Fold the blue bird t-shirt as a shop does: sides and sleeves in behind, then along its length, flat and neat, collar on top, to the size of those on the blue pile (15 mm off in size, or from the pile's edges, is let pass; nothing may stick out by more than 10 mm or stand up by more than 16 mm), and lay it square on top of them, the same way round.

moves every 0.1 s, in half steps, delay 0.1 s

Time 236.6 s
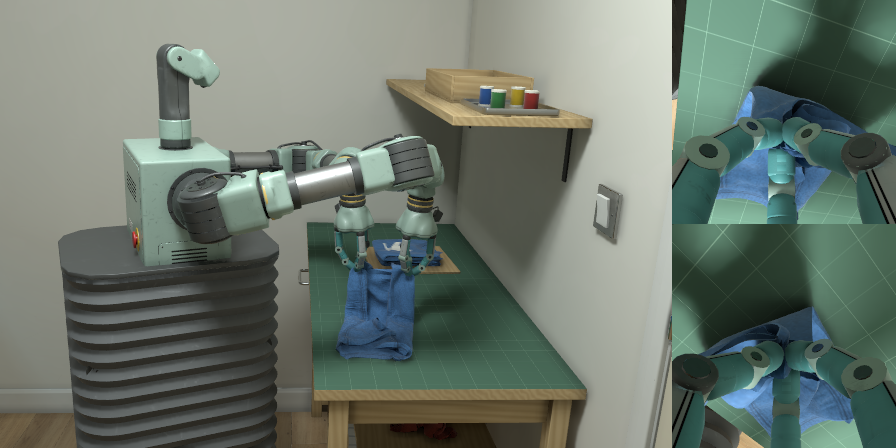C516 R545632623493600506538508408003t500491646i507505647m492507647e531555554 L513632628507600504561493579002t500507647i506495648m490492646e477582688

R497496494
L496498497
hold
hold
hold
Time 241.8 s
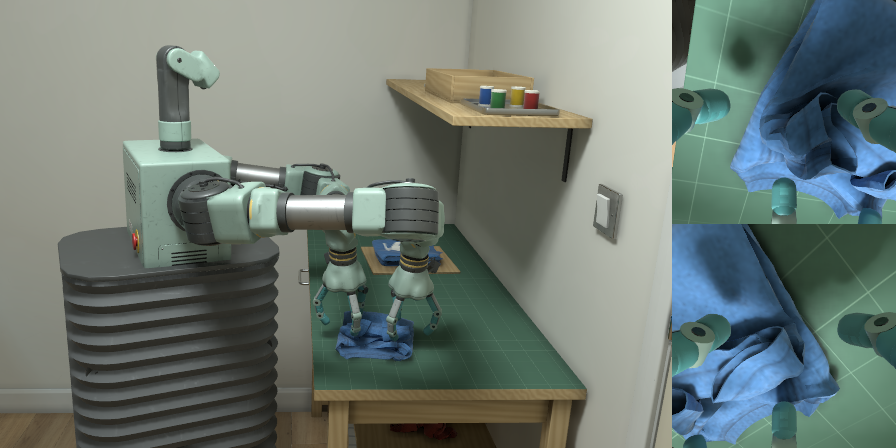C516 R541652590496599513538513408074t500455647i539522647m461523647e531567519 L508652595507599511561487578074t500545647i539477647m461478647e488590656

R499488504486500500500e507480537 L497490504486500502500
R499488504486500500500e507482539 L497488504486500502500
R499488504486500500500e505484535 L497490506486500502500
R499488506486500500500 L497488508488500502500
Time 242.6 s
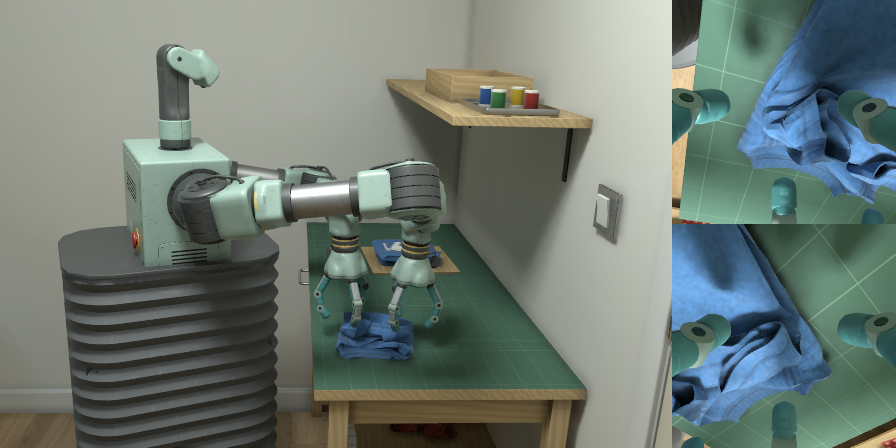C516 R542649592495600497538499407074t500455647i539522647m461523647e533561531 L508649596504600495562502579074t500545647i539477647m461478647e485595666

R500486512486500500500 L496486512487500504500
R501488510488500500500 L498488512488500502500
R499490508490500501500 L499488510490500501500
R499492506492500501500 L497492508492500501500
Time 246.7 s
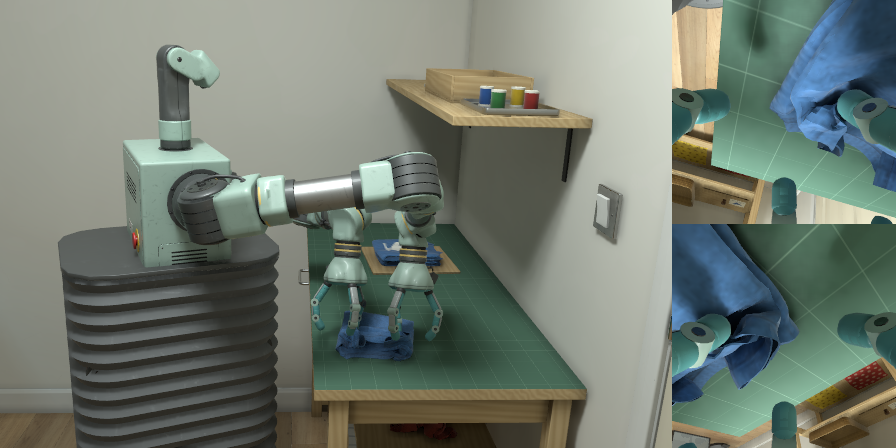C516 R541652579496595470538474411074t500455647i539522647m461523647e533560537 L506652584496595470561527575074t500545647i539477647m461478647e481608666

R495496481 L495496481
R496496483 L494496483
R495496489 L496498487
R497496494
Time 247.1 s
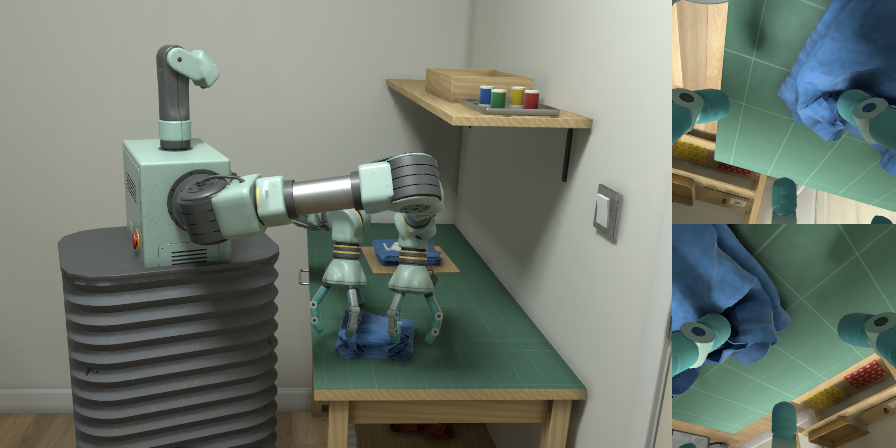C516 R541652576496595470538474412074t500455647i539522647m461523647e533560534 L505652581496595470561527575074t500545647i539477647m461478647e482608663

hold
hold
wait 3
R496498497 L496496497
R497498494 L497496494
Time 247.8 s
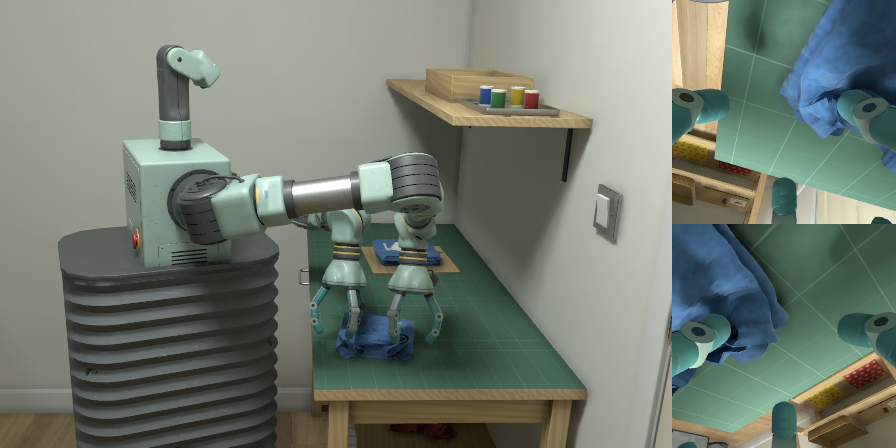C516 R541652576496595470538474412074t500455647i539522647m461523647e533560534 L505652581496595470561527575074t500545647i539477647m461478647e482608663

R496498485 L496496485
R495496481 L495496481
R493496477 L493496477
R493494477e499510476 L493496477
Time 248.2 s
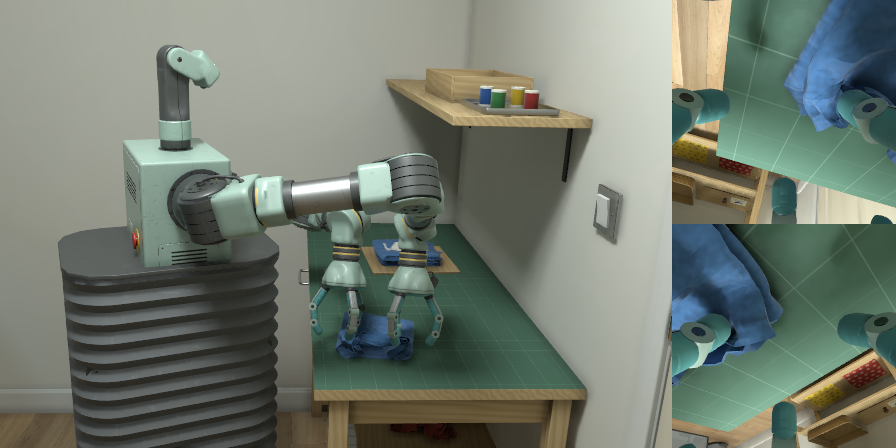C516 R540652573496595470538474412074t500455647i539522647m461523647e532560531 L505652578496595470561527575074t500545647i539477647m461478647e483608660

R493494475e498512469 L493496475
R493494475e498516469 L494494473
R492494473 L494492473
R493490475 L493490475
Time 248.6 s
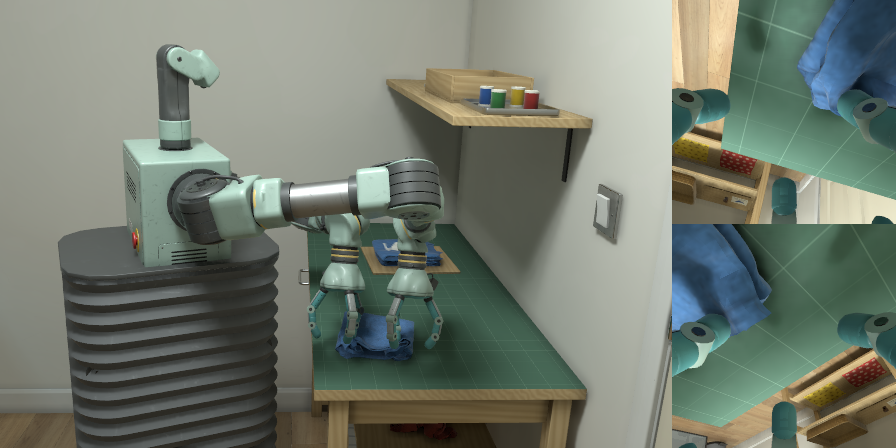C516 R540652568496595470538474412074t500455647i539522647m461523647e532561525 L504651572496595470561527575074t500545647i539477647m461478647e484608656

R495486479502500500500 L495486479502500500500
R494482483506500499500 L494484483506500499500
R496480487510500497500 L496480487510500497500
R495476489512500498500 L495476489512500498500
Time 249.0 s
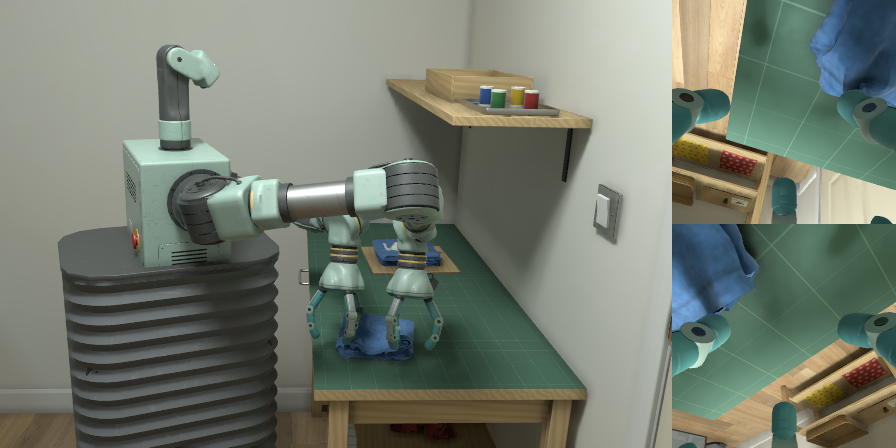C516 R539649565496596473538476411074t500455647i539522647m461523647e530560520 L504649570496596472561524575074t500545647i539477647m461478647e485605652

R495472491514500498500 L497472492514500498500
R497470494514500498500 L497470494514500498500
R497472495512500498500 L496472497512500498500
R496478497508500499500 L496478497508500499500
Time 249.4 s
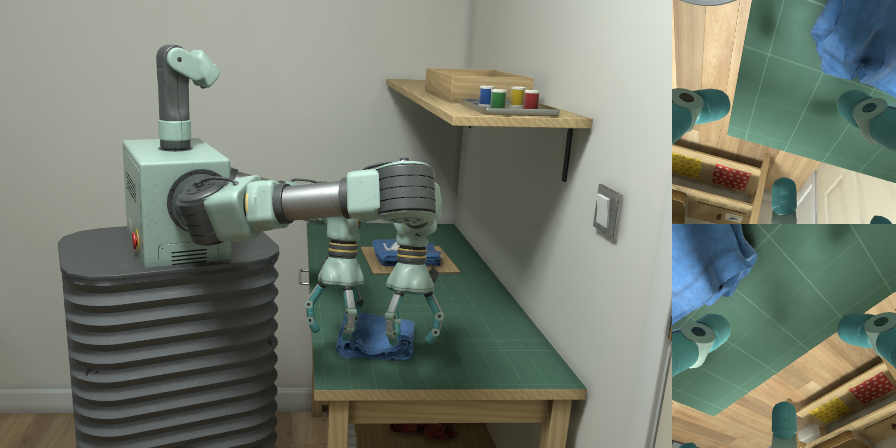C516 R539645564498598481538483409074t500455647i539522647m461523647e528559512 L504645568497598480562517577074t500545647i539477647m461478647e488598647

R498484500 L498486502
L498492502
hold
hold
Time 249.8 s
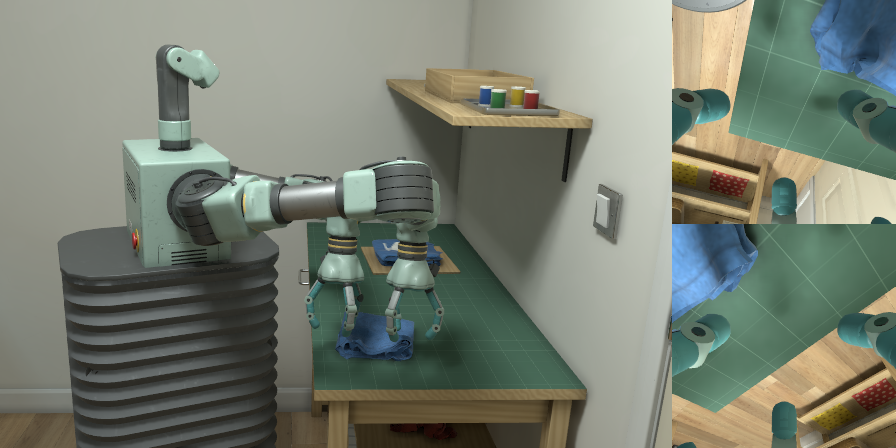C516 R539644564498598483538485409074t500455647i539522647m461523647e527558511 L504643569497598482561516577074t500545647i539477647m461478647e488596646

hold
R496498501
hold
R495498503 L497498504 B499499500
R497496506 L497498506 B499498501
R497496506 L497498508 B499497501
R497496508 L497498508 B499496501
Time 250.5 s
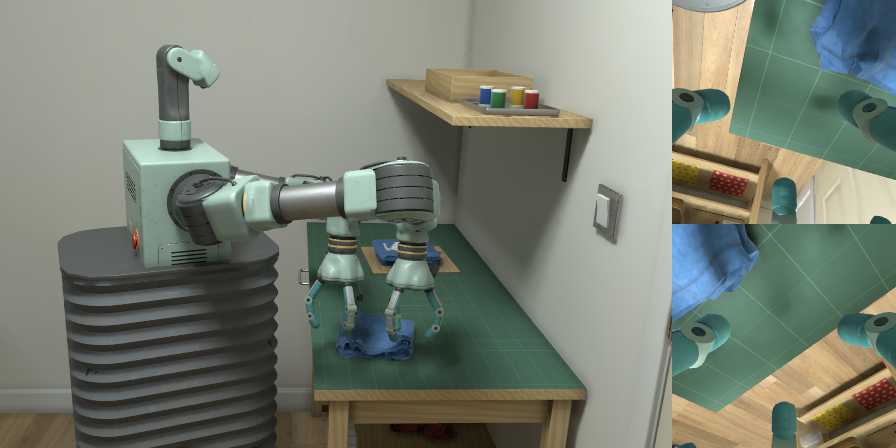C516 R539644564498598483538485409074t500455647i539522647m461523647e527558511 L504643569497598482561516577074t500545647i539477647m461478647e488596646

R497498510 L497498510 B498495501
R496498512500502500500 L496496512 B498495501
R496498512 L496496514 B497494501
R496496514 L496496516 B497494502
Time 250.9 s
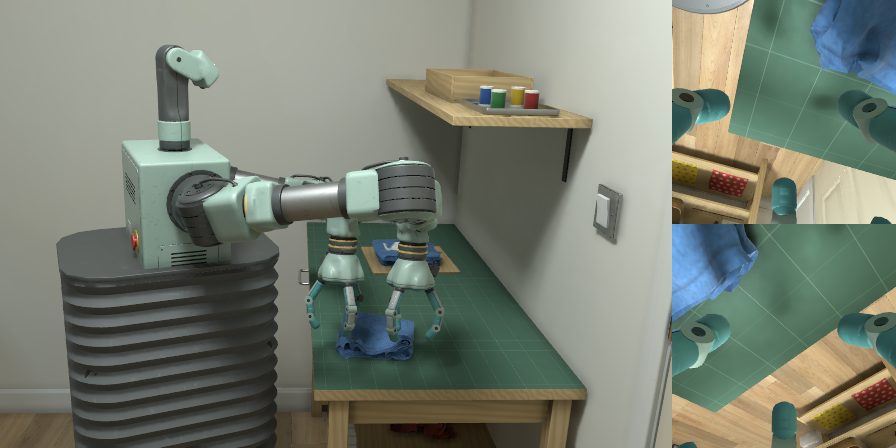C516 R539644564497598483538485409074t500455647i539522647m461523647e528558510 L504643568497598482561516578074t500545647i539477647m461478647e488596646

R496496516 L496498516 B497493502
R496496516 L496498516500502498500 B497493502
R498498518 L497498520 B497491502
R498498518 L497498522 B496491502
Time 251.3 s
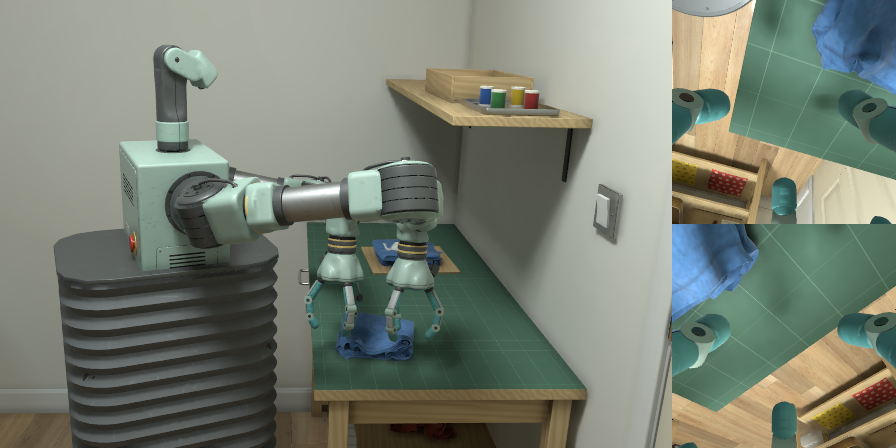C516 R539644564497598482538485409074t500455647i539522647m461523647e529558510 L504643568498598482561516578074t500545647i539477647m461478647e487596646

R495498522 L497498522 B496490502
R495498522500502500500 L495498522 B496490502
R495496524 L495496524500502500500 B496489503
R497496524 L496496526e495506522 B495489503
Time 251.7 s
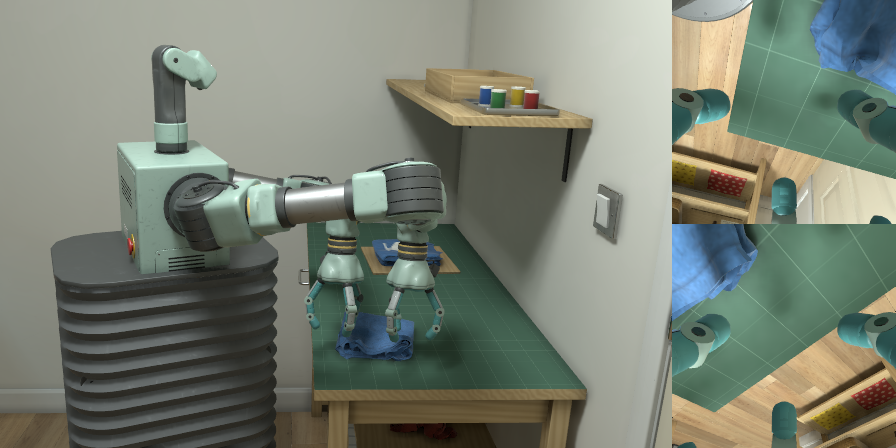C516 R539644564497598482538485409074t500455647i539522647m461523647e531559510 L504643568498598482561515578074t500545647i539477647m461478647e486597645

R494496525500502498500 L496496528 B495488503
R494496525 L494498527 B495488503
R496498528 L496498530 B494487503
R496498530 L496498530500502500500 B494487503
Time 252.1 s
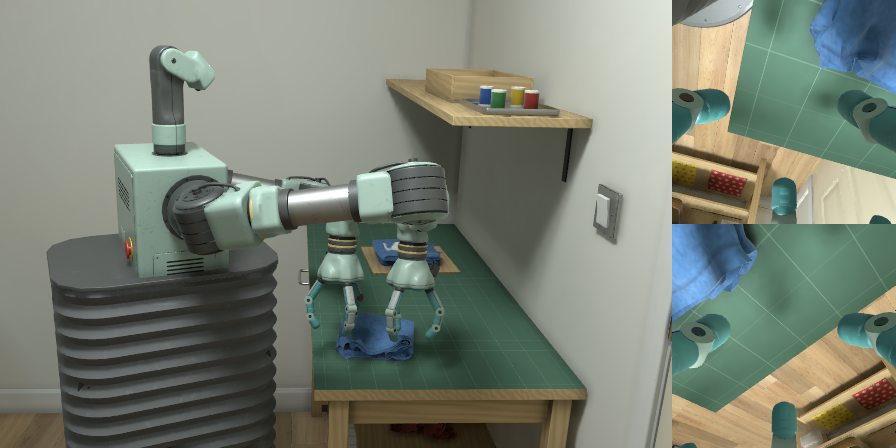C516 R539644564498598483538485409074t500455647i539522647m461523647e533559509 L504643568498598482561515578074t500545647i539477647m461478647e485597645

R494496529502502500500 L496498532 B494486504
R494496529 L496496532 B494486504
R496498530500502500500 L495498534500502500500 B494485504
R496498532 L495496534 B494485503
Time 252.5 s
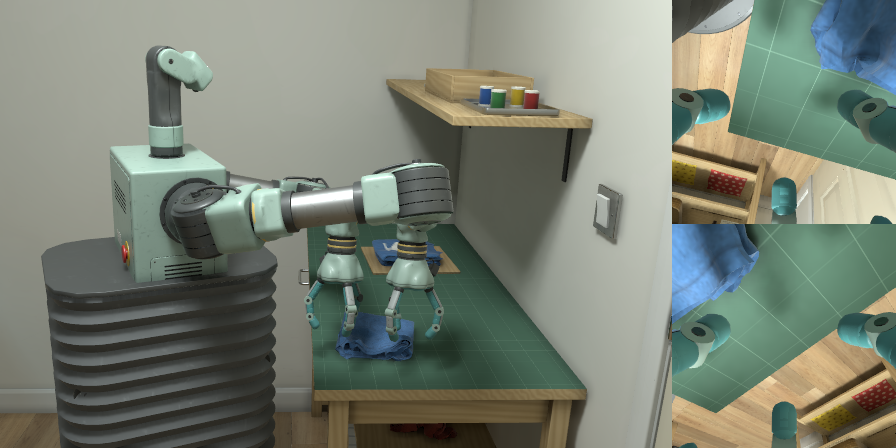C516 R539644564498599483538485409074t500455647i539522647m461523647e535559509 L504643568498598482561515578074t500545647i539477647m461478647e483597644

R495498534500502500500 L495498534502502500500 B494484504
R495496534 L495498536 B493484504
R495496534500502500500 L495498536500502500500 B493484504
R493496533 L495498538500502500500 B493484504
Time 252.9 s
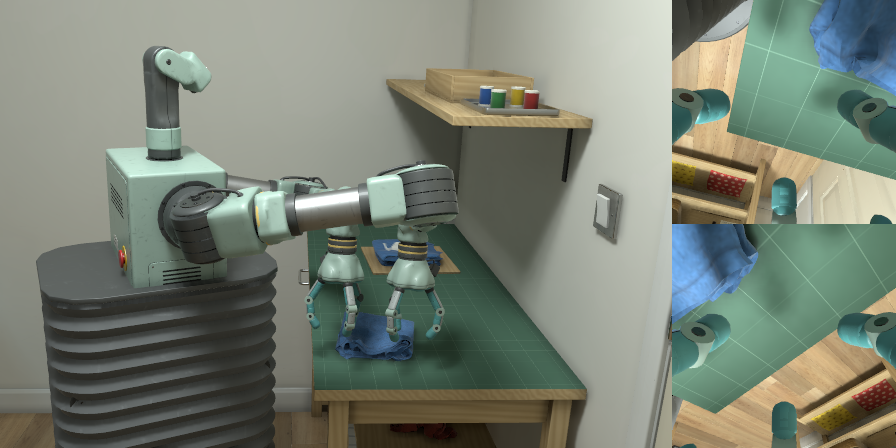C516 R539644564498599483538485409074t500455647i539522647m461523647e536559509 L504643568498598483561515578074t500545647i539477647m461478647e481597643

R493498535500502500500 L495496538 B493483504
R495498536 L495498538500502500500 B493483504
R495498534500502500500 L495498538500502500500 B493483504
R495496534 L495498538500502500500 B493483504
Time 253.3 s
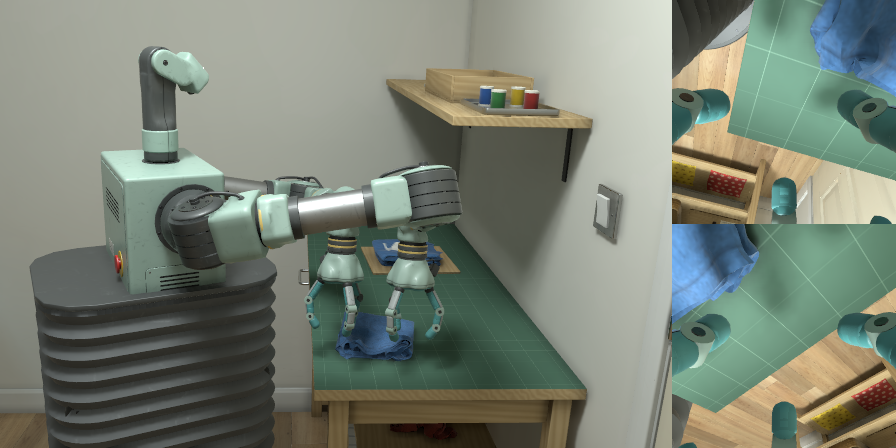C516 R539644564497598483538485409074t500455647i539522647m461523647e538560508 L504643568498598483561515578074t500545647i539477647m461478647e478596642

R495496536500502500500 L495496540500502500500 B493483504
R493496537 L495496538500502500500 B493483504
R495498538500504498500 L495498540500502500500 B492483504
R493498537 L495498540 B492483504
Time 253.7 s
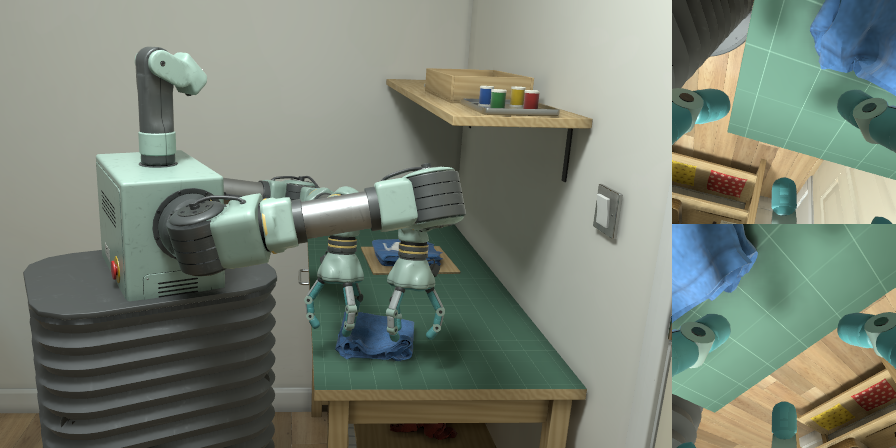C516 R539644564497598483539485409074t500455647i539522647m461523647e539560508 L504643569498598482561515578074t500545647i539477647m461478647e475596641

R495498536 L495498540500502500500 B493483504
R493496535 L495496538 B493482505
R497498536500502500500 L497498538500502500500 B493482505
R495498536 L497498536500502500500 B493483504
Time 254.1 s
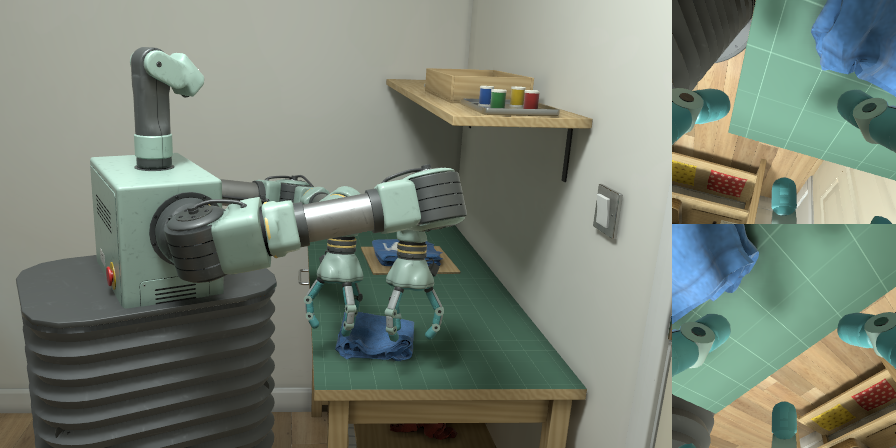C516 R539644564498598483538485409074t500455647i539522647m461523647e539561508 L504643569498598482560516578074t500545647i539477647m461478647e471595639

R495496534 L495498536 B493483504
R493496535500502500500 L495498538500502500500 B493483504
R493496533 L495498538 B493483504
R495498534 L495496536500502500500 B493484504
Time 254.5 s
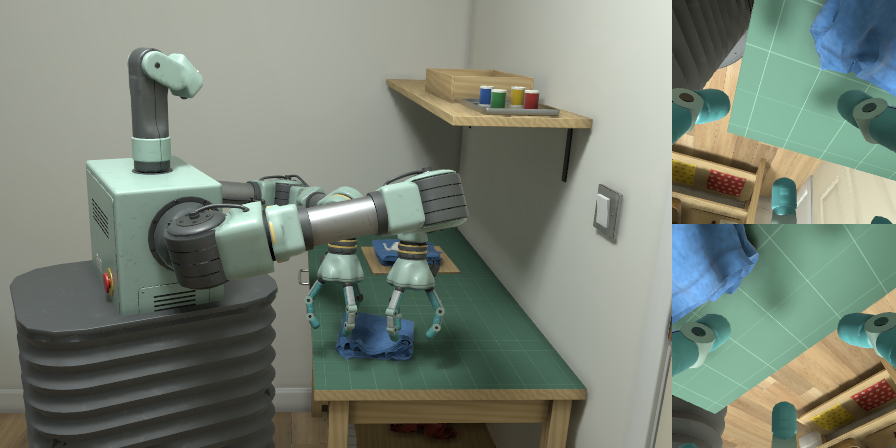C516 R539644564498598483538485409074t500455647i539522647m461523647e539562508 L504643569498598482561516578074t500545647i539477647m461478647e468594637

R495498534500502500500 L495498536500502500500 B493484504
R495498534 L495498536 B493484504
R496498532 L495498536500502500500 B493484504
R496498530502502500500 L495498534 B494485504
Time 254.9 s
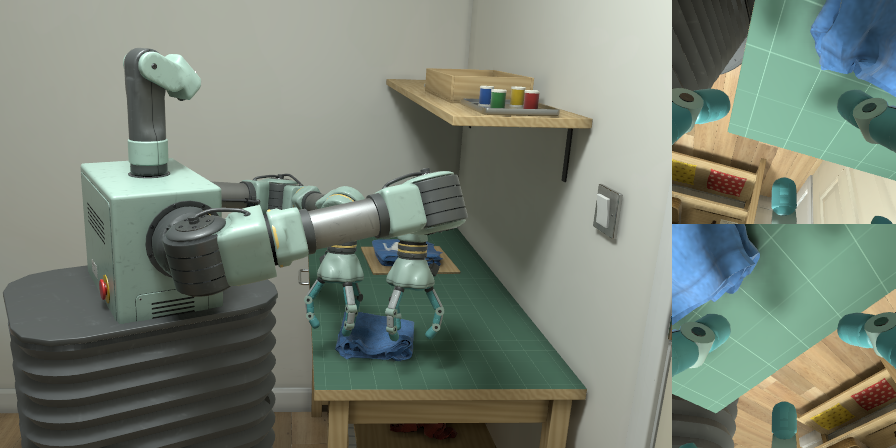C516 R539644564498598482538485409074t500455647i539522647m461523647e539562508 L504643569497598482561516578074t500545647i539477647m461478647e464594635

R496496530 L496498532502502500500 B494486504
R496496530 L496498532 B494486503
R494498529500502500500 L496498532500502500500 B494486503
R494498527 L496496530 B494486503
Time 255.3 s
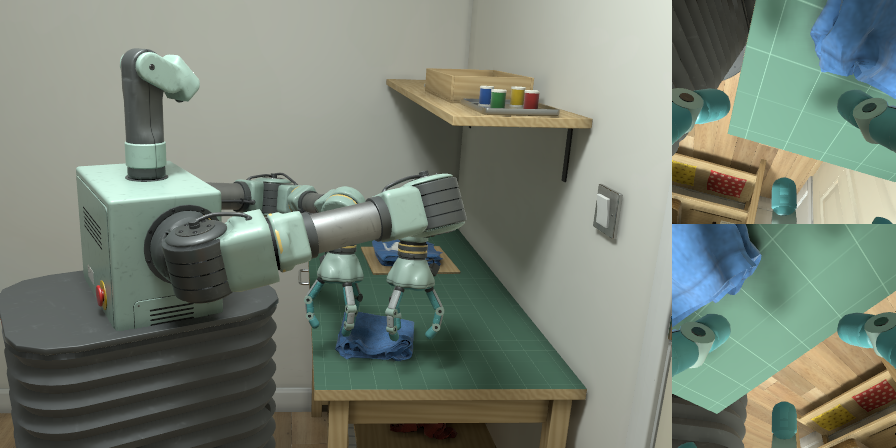C516 R539644565497598483539485409074t500455647i539522647m461523647e538563507 L504644569497598483561515578074t500545647i539477647m461478647e460593633

R496498526 L496496526500502498500 B494487504
R497498524 L496496526 B495487503
R495496524500502498500 L496498526 B495488503
R495498522 L498498526500502500500 B495488503
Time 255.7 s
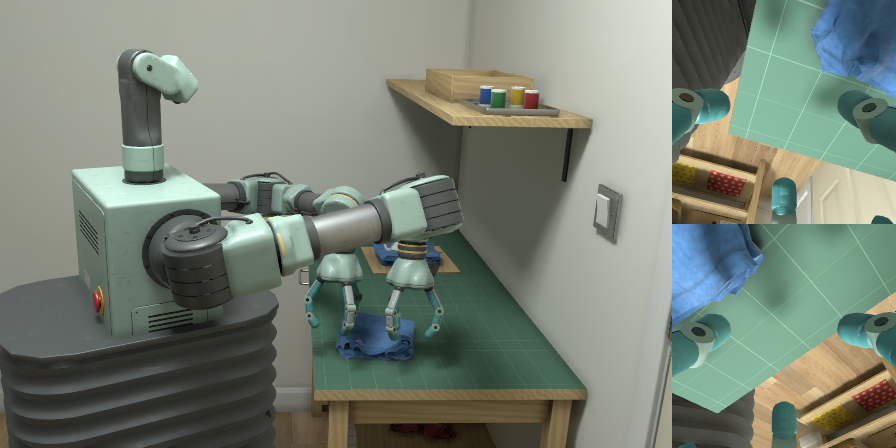C516 R539644565497598483539485409074t500455647i539522647m461523647e537564507 L503643569498598483561515578074t500545647i539477647m461478647e457592630

R497498522 L499498524 B495489503
R495496520 L497496522 B496489502
R497498520 L497498520 B496490502
R496498518500502500500 L497498520 B496491503
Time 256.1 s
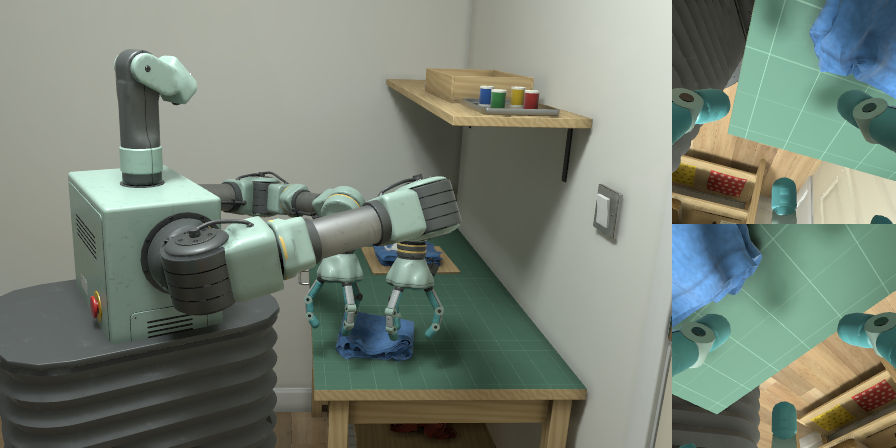C516 R539644565498598483539485409074t500455647i539522647m461523647e536564507 L504643569498598482561515578074t500545647i539477647m461478647e454591628

R498498516 L496498518500502500500 B496492503
R496496516 L496498518 B497492502
R496496514 L496498516 B497492501
R498498512 L498498514 B497493501
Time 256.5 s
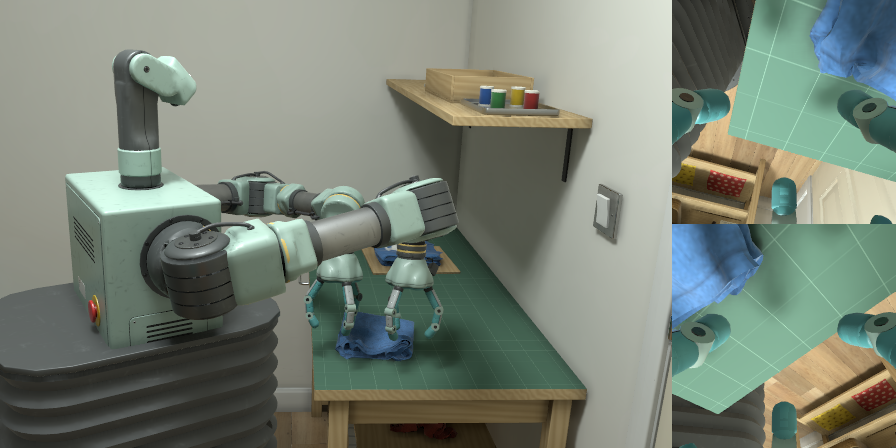C516 R539644565498598483538485409074t500455647i539522647m461523647e535565507 L503643569498598482561515578074t500545647i539477647m461478647e452591626

R499498510 L499498510 B497494502
R497498510 L497496510 B498495502
R497496508 L497498510 B498496501
R499498506 L497498508 B499496500
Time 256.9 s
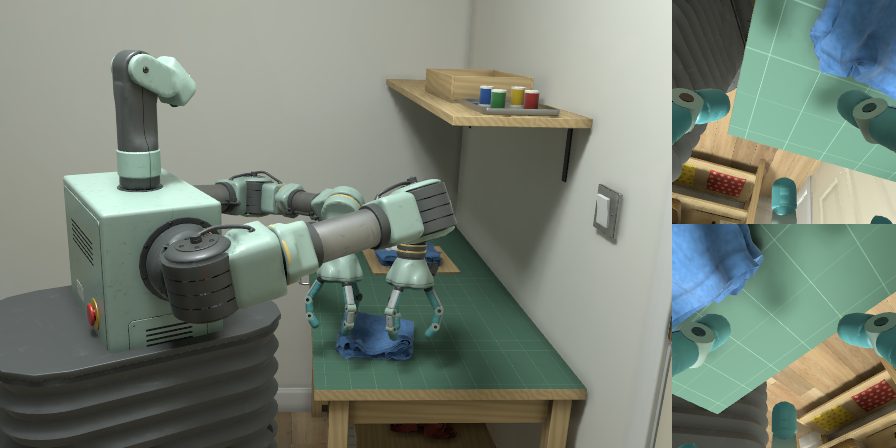C516 R539644565498598483539485409074t500455647i539522647m461523647e534566508 L503643569498598482560515578074t500545647i539477647m461478647e451590625

R497498504 L499498506 B499497501
R498498502 B499498501
L500498502 B499499501
R498496502
